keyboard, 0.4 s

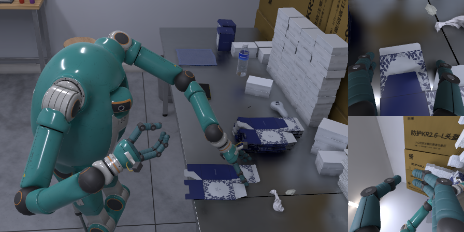R -11 678 944, 78 -38 49, 43 90 3, 23, tips 0 -19 143, 12 21 145, -12 21 145. L 348 1107 1283, 65 76 -5, -16 7 -99, 126, tips 0 75 145, 12 -74 147, -12 -74 147. Base. Camera 1894, 2 55 83, 100 -4 0

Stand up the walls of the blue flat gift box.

R> d21 f4 w2 i14 q3 j3 x1 thumb 0 5 -1 index 0 -4 -1 middle 0 -4 -1 L> a10 r24 s1 k1 j1
